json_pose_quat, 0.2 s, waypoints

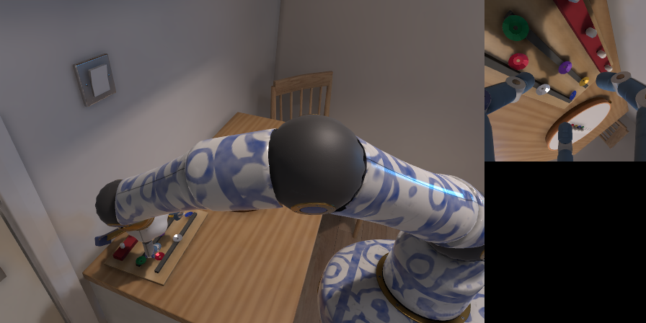R 605 112 80, 27 -50 -82, 40 -72 57, 75, tips 0 -45 146, 39 23 147, -40 23 147. Base. Camera 204 462 626, 38 -72 -58, -88 -48 3
{"arm": {"position": [0.605, 0.112, 0.080], "rotation": [0.289, 0.923, 0.242, 0.072], "gripper": 0.075, "thumb": [0.000, -0.045, 0.146], "index": [0.039, 0.023, 0.147], "middle": [-0.040, 0.023, 0.147]}, "base": [0.000, 0.000, 0.000]}

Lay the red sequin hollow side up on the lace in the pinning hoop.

{"arm": {"position": [0.604, 0.113, 0.072], "middle": [-0.039, 0.022, 0.147]}}
